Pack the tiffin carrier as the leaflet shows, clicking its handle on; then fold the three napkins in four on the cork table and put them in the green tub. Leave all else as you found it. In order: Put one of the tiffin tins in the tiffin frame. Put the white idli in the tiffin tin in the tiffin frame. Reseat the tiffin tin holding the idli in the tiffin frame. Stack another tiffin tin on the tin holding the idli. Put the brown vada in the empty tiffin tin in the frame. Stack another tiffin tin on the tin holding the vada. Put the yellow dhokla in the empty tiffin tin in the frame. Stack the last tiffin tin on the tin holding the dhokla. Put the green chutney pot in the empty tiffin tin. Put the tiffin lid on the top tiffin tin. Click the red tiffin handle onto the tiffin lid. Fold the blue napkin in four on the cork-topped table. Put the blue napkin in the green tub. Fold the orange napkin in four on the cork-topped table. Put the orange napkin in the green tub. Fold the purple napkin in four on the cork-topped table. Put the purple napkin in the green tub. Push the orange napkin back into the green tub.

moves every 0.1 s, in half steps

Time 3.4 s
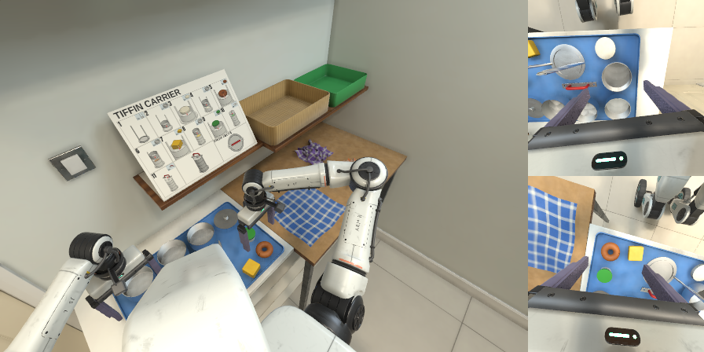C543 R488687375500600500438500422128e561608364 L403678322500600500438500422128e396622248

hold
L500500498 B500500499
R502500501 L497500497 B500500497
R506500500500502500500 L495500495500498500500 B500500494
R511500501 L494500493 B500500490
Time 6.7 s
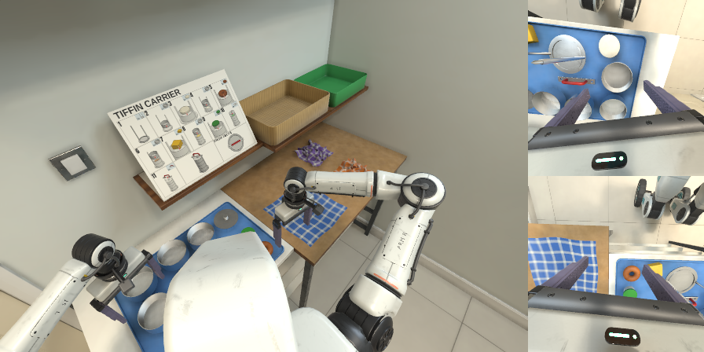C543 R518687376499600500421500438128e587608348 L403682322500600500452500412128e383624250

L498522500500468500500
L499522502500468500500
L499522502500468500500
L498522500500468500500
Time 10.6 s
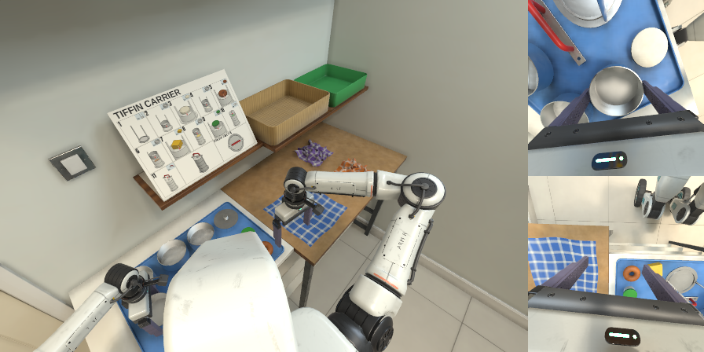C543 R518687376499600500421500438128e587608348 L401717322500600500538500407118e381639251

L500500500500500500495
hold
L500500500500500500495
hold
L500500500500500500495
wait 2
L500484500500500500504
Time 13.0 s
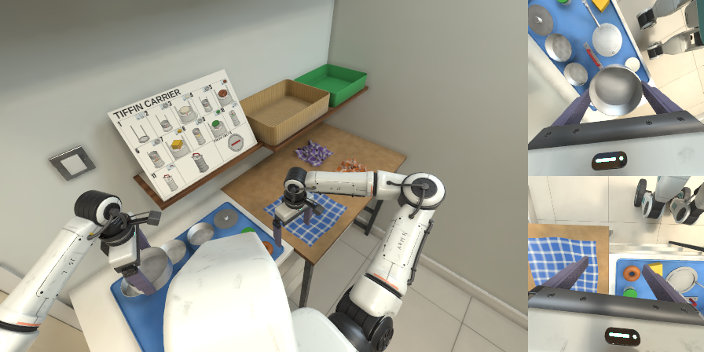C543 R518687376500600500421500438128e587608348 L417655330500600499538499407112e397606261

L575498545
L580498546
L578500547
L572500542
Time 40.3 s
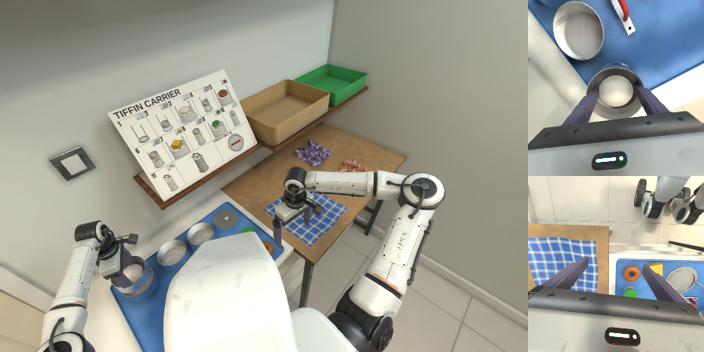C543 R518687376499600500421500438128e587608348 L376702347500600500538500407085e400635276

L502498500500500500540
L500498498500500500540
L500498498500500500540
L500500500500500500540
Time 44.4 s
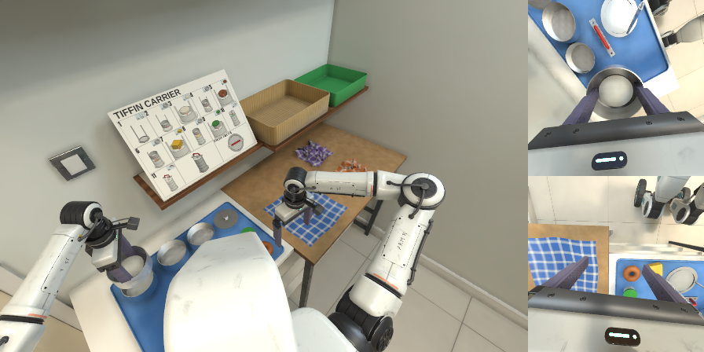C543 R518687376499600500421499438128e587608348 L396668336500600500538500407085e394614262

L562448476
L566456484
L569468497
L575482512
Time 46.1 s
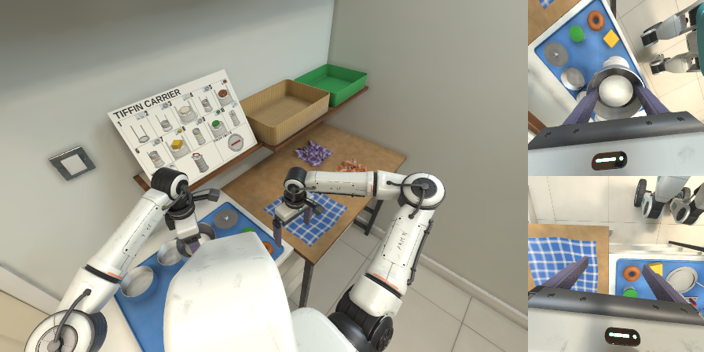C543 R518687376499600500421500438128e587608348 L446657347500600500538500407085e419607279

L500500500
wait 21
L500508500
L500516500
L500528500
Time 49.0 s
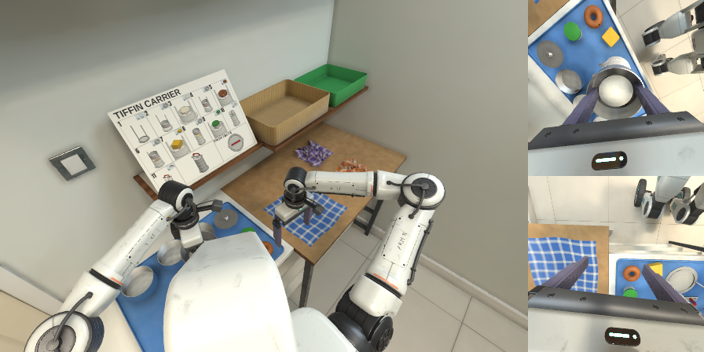C543 R518687376499600500421500438128e587608348 L446668347500600500538500407085e415611279

L500546498
L500546500
L500544500
L500544500
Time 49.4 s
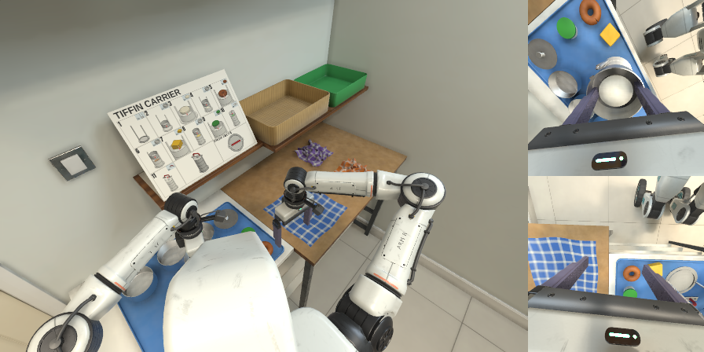C543 R518687376499600500421500438128e587608348 L446679347500600500538500407085e412615279

L500544500
L500546500
L498546500
L500546500
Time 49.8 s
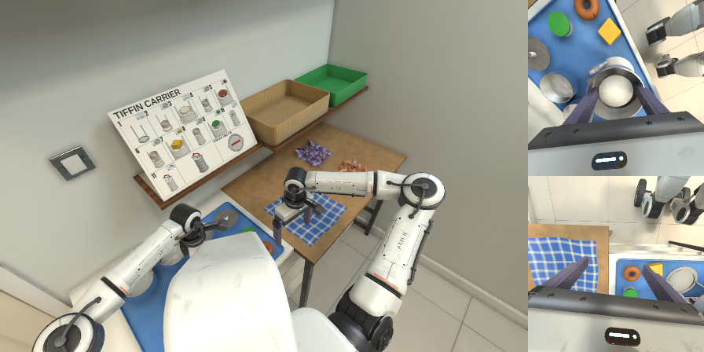C543 R518687376499600500421500438128e587608348 L446689347500600500538500407085e411620280

L500546500
L500546500
L502546500
L500546500
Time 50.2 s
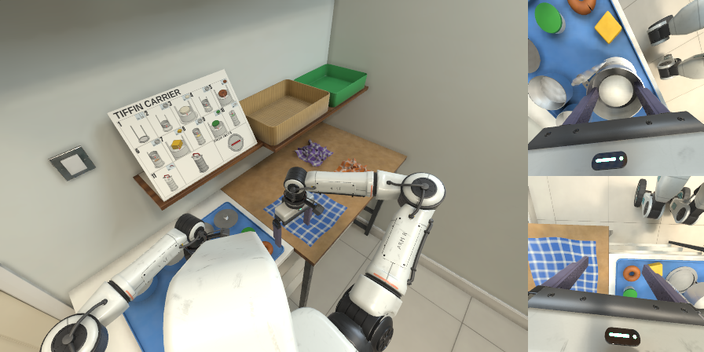C543 R518687376499600500421500438128e587608348 L446700347500600500538500407085e410625281

L500544500
L500544500
L500546500
L500542500
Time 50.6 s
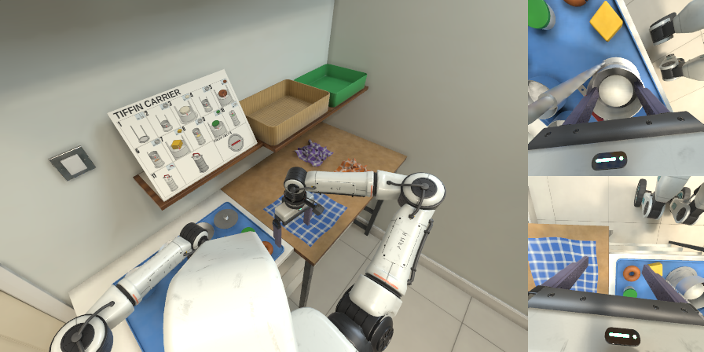C543 R518687376499600500421500438128e587608348 L445710347500600500538500407085e409631282

L500536500
L500526500
L500516500
L500506500
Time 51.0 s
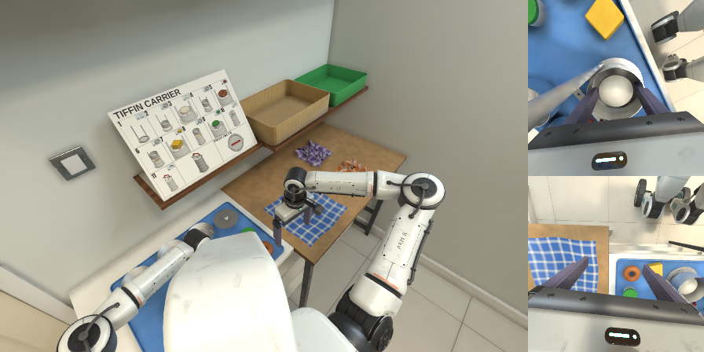C543 R518687376499600500421500438128e587608348 L446717347500600500538500407085e409634283

hold
hold
hold
hold
hold
L500498500
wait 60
L500500500
L500504500
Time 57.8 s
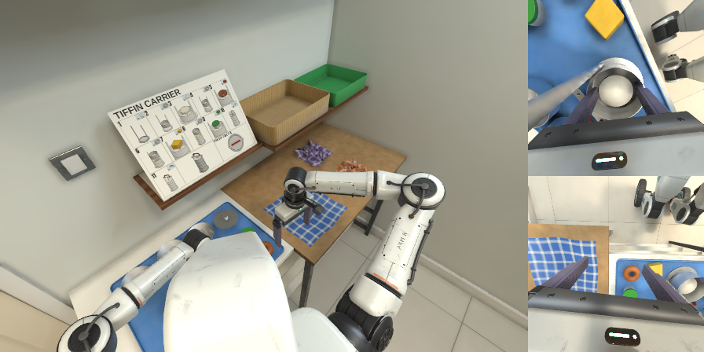C543 R518687376499600500421500438128e587608348 L446717347500600500538500407085e409634283

L500506500
L500508500
L500508500
L500508500
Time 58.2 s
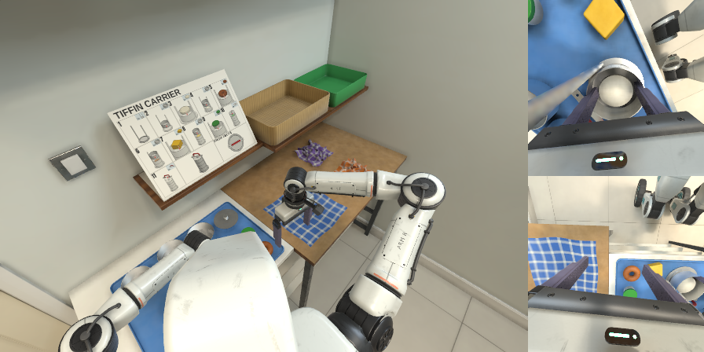C543 R518687376499600500421500438128e587608348 L446718347500600500538500407085e409635283

L500506500
L500504500
L500502500
hold
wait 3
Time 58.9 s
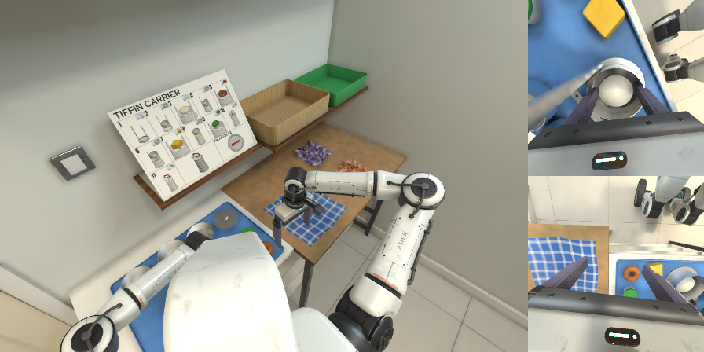C543 R518687376499600500421500438128e587608348 L446719347500600500538500407085e410635283

L500502500
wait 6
L500500500500500500497
hold
hold
L500500500500500500496
L500500500500500500497
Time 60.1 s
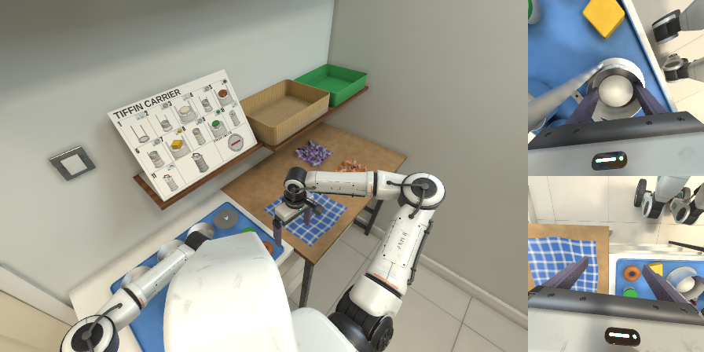C543 R518687376499600500421500438128e587608348 L446719347500600500538500407078e410635283

hold
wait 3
L500494500
L500488500
L500482500
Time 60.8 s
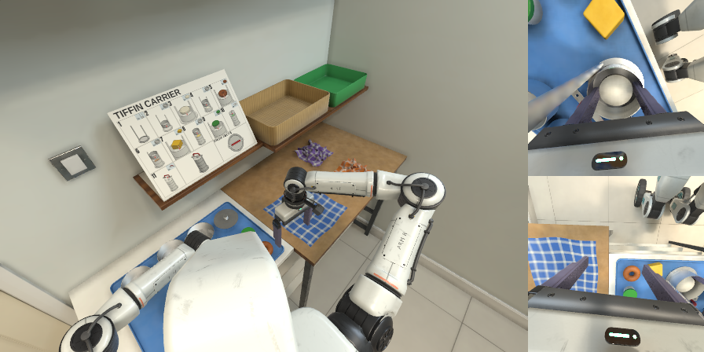C543 R518687376499600500421500438128e587608348 L446718347500600500538500407078e410635283

L500476500
L500472500
L500472500
L500474500
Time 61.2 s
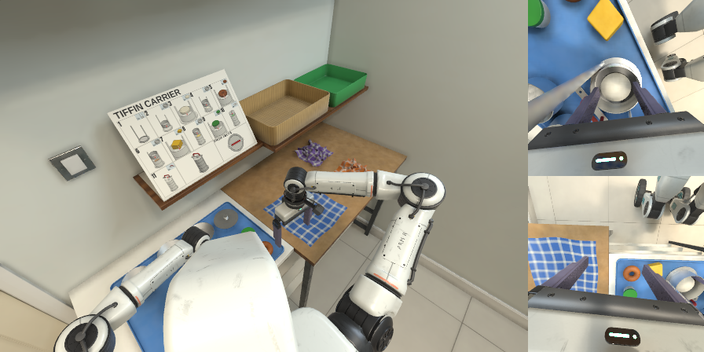C543 R518687376499600500421500438128e587608348 L446713347500600500538500407078e409632282

L500472500e501482498
L500474500e501480496
L500478500
L500484500
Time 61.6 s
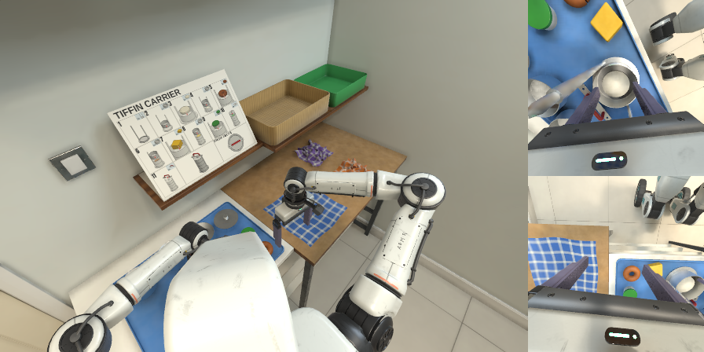C543 R518687376499600500421500438128e587608348 L446707347500600500538500407078e410628282

L500490500
hold
L500498500
hold
hold
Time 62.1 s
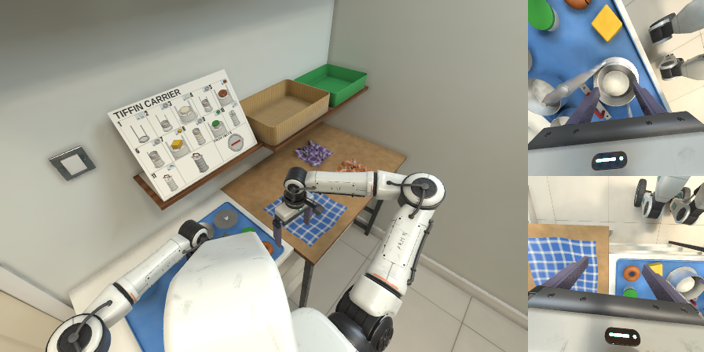C543 R518687376499600500421500438128e587608348 L446705347500600500538500407078e410627282

L500484500
L500464500500500500503
L500442500
L500424500500500500506
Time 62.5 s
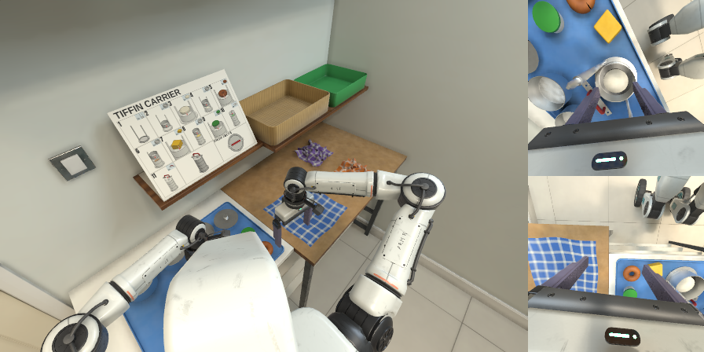C543 R518687376499600500421500438128e587608348 L446698347500600500538500407078e410624281

L500412500
L502408500500500500509
L500408500
L498410499498500500505
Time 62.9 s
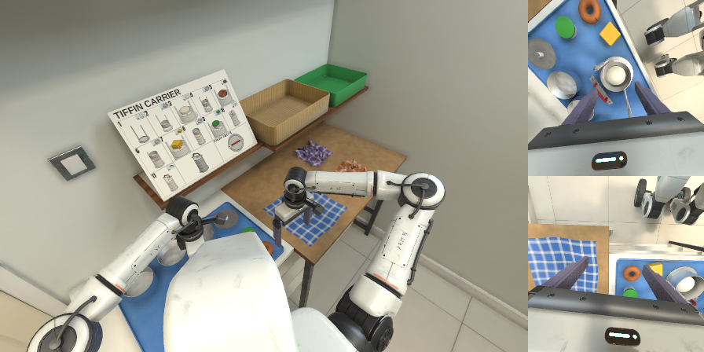C543 R518687376499600500421500438128e587608348 L446678347500600501538501407087e412615279

L488420495
L476434485500500500508
L454460472
L433482461500500500507
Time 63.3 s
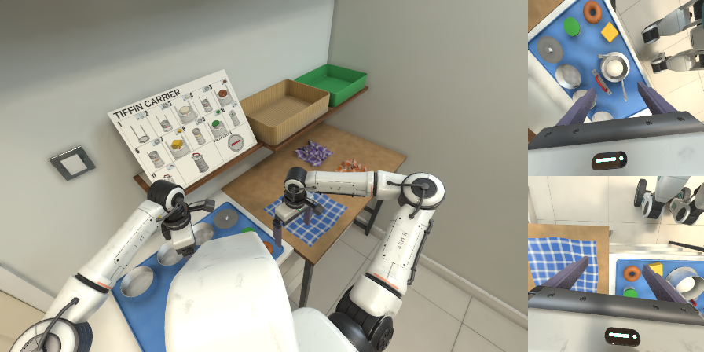C543 R518687376499600500421499438128e587608348 L440663343500600500538500407100e411609275

L422494453e442492449
L420496452500500500508
L419500458
L420508468498500500503
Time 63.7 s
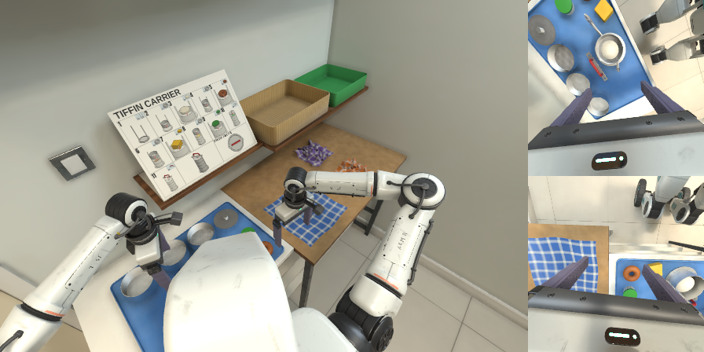C543 R518687376499600500421499438128e587608348 L422662333500600501538501407115e398608263

L421522489
L422534509498500500503
L423542521
L422544526500500500504
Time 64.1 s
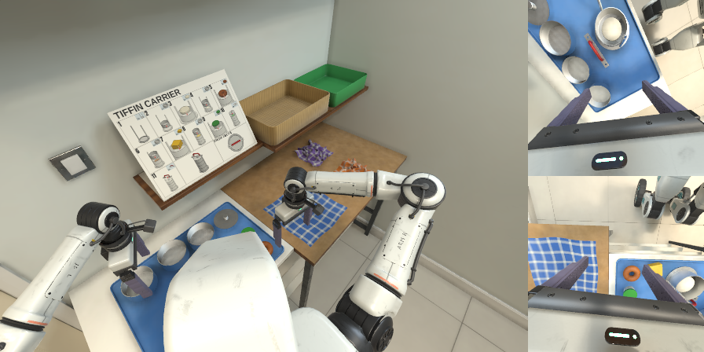C543 R518687376499600500421499438128e587608348 L405669334500600500537500407121e393614261

L422544528
L422544528500500502503
L426548527
L435554527
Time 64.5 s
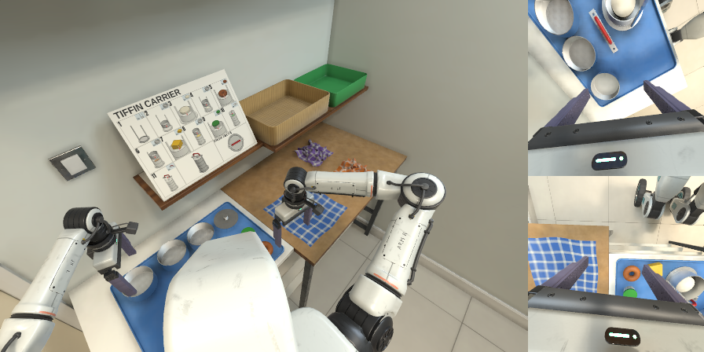C543 R518687376499600500421500438128e587608348 L387679340501600499537499407128e394621266

L449566525
L465576523
L476576520
L482568517
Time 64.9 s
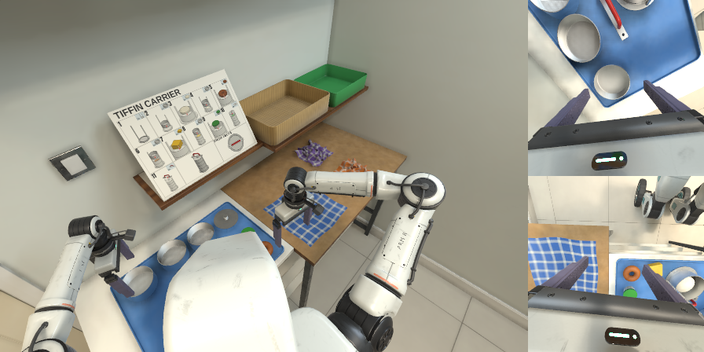C543 R518687376499600500421500438128e587608348 L379695345500600499537499407128e397631273

L487552514
L492532508
L495514505
hold
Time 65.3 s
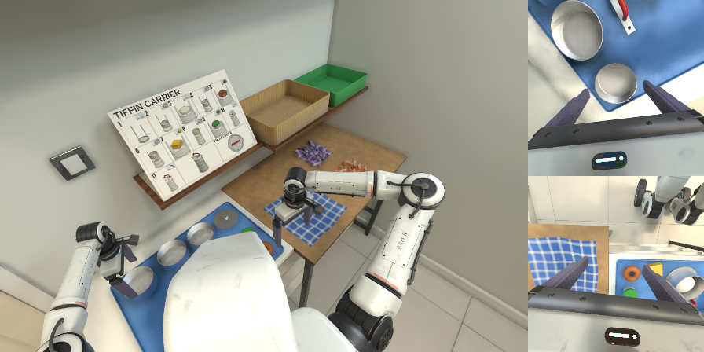C543 R518687376499600500421500438128e587608348 L377703347500600500537500407128e400636276

L500500500
hold
hold
L500508500
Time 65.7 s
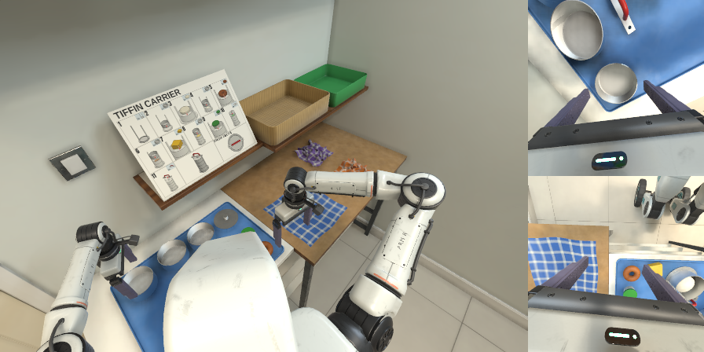C543 R518687376499600500421500438128e587608348 L377703347500600500537500407128e400636275

L500520500
L500532500
L500540500
L500544498
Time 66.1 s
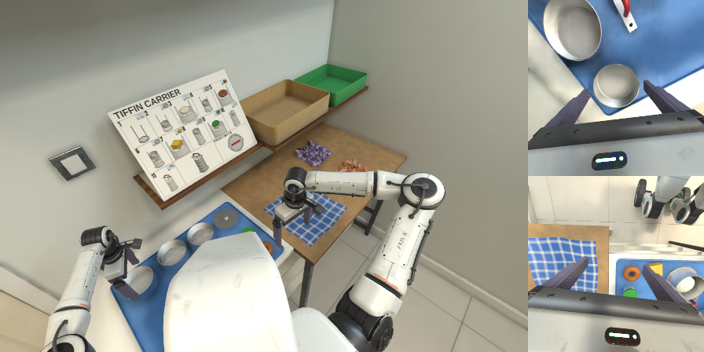C543 R518687376499600500421500438128e587608348 L377710347500600500537500407128e399639275

L500540498
L500530500
L500518500
L500508500
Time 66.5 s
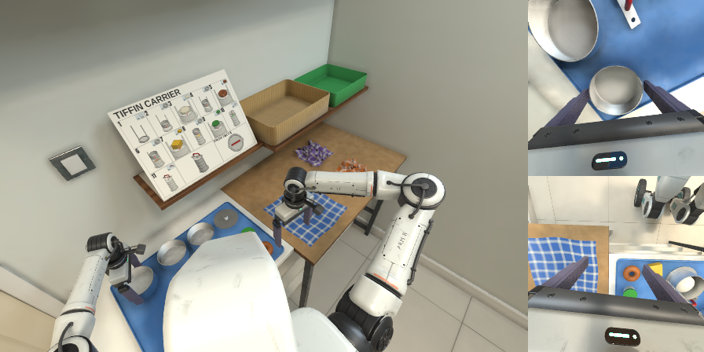C543 R518687376499600500421500438128e587608348 L377716347500600500537500407128e399642275

hold
hold
L500500500500500500495
hold
hold
